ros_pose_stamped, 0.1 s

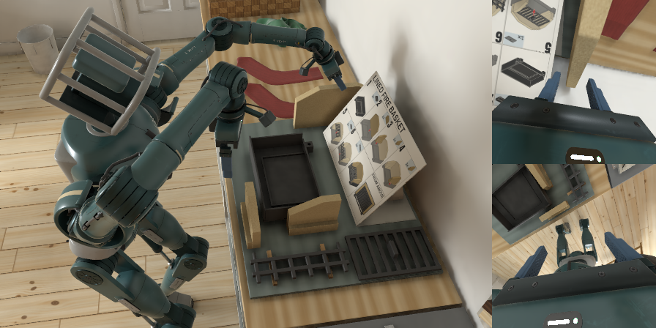R 346 -67 443, 0 0 -100, 0 -100 0, 110. L 626 537 207, 50 15 -85, -25 97 2, 50. Base. Camera 482 -799 1225, -9 67 -74, 99 13 -1
right_pose: {position: {x: 0.3460, y: -0.0672, z: 0.4430}, orientation: {x: -1.000, y: 0.000, z: 0.000, w: 0.000}}
right_gripper: {position: 0.1100}
left_pose: {position: {x: 0.6260, y: 0.5368, z: 0.2075}, orientation: {x: -0.117, y: 0.955, z: 0.044, w: 0.268}}
left_gripper: {position: 0.0504}
base: {forward: 0.0000, left: 0.0000, turn_left: 0.000}

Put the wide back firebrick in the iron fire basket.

left_pose: {position: {x: 0.6289, y: 0.5376, z: 0.2045}, orientation: {x: -0.123, y: 0.955, z: 0.041, w: 0.268}}
